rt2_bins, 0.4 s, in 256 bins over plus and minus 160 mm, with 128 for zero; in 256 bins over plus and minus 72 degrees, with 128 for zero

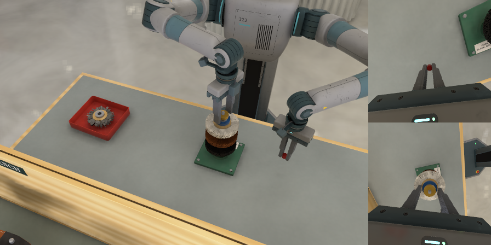R 636 -9 233, 0 0 -100, -91 41 0, 54. L 613 230 69, 0 0 -100, -32 -95 0, 17. Base. Camera 1433 152 1082, -63 -24 -74, -33 94 -3

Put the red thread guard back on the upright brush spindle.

0 128 128 128 128 128 200 147 128 128 205 128 128 128 255 128 128 128
